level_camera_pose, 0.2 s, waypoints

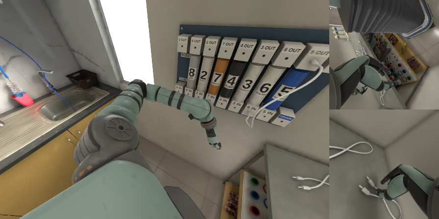R 726 547 -11, 2 99 -13, 98 0 20, 8, tips 13 24 104, 13 54 104, 5 37 62. L 241 477 290, 63 73 26, 4 -36 93, 25, tips 13 -20 105, 18 -58 105, 3 -58 105. Base. Head 52 42. Camera 1500, -2 68 73, 100 2 0
R681637247502599487598500520008t500500500i500500500m500500500 L560619322563573526504464593025t500500500i500500500m500500500 B500500500 E500500

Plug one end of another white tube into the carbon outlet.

R683638246504599487596500527014t499496501i499504501 L560619322563573526504464593026
